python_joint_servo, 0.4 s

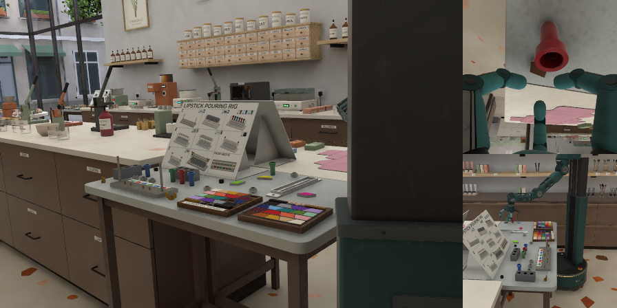R joints -6 49 47 -34 -103 -40, 676 -21 35, 43 -10 -90, 62 75 21, 42, tips 0 -29 137, 26 15 137, -25 15 137. Torso joints 687. Base. Camera -635 133 362, 96 21 -18, 21 -98 -5
arm.servo_j([-0.100, 0.858, 0.821, -0.595, -1.791, -0.694])
arm.gripper.move(0.042)
arm.move_thumb(0.000, -0.029, 0.137)
arm.move_index(0.026, 0.015, 0.137)
arm.move_middle(-0.025, 0.015, 0.137)
torso.move(0.687)
base.move(0.000, 0.000, 0.000)

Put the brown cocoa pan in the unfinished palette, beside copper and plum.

arm.servo_j([-0.101, 0.868, 0.743, -0.586, -1.743, -0.643])
arm.move_middle(-0.025, 0.014, 0.137)
